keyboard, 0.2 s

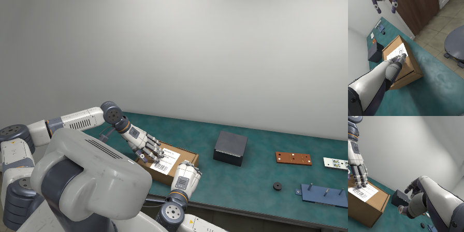R 22 850 587, 22 75 62, 26 -66 70, 24, tips 15 20 125, 15 74 126, 6 43 74, -10 40 66, -21 39 60. L -177 950 759, -11 99 12, -93 -15 32, 29, tips 55 -103 75, 27 -144 97, -4 -151 104, -18 -145 98, -40 -123 85. Camera 1028, -2 70 71, 100 3 0

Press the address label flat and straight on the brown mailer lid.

R> d4 r4 s3 k1 L> a3 s21 x4 middle 4 0 0
